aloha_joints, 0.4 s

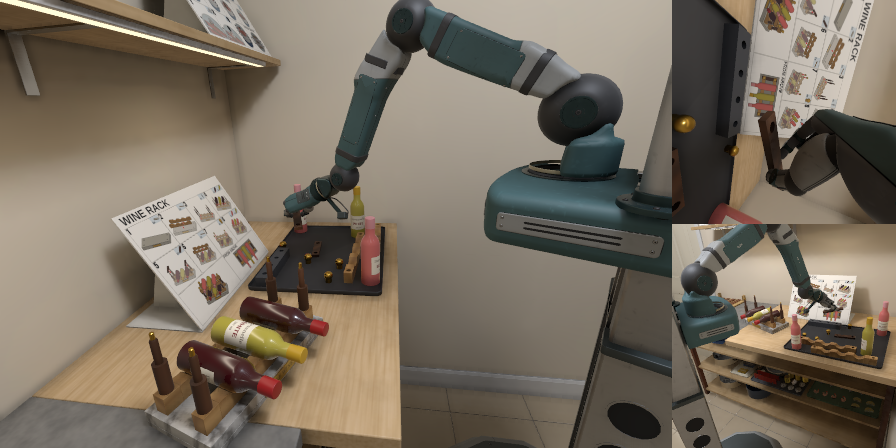R joints -7 54 104 -39 -66, 715 57 152, 65 -47 -60, 59 81 0, 10, tips 15 29 124, 15 63 125, 6 45 63. Torso joints 772. Base. Camera -11 713 462, 62 -71 -34, -77 -64 -4
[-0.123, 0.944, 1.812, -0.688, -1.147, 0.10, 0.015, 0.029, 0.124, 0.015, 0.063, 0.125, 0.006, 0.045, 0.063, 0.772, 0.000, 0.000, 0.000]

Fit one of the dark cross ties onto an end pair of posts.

[-0.268, 0.802, 1.968, -0.692, -1.138, 0.00, 0.016, 0.041, 0.120, 0.017, 0.052, 0.121, 0.006, 0.045, 0.063, 0.772, 0.000, 0.000, 0.000]
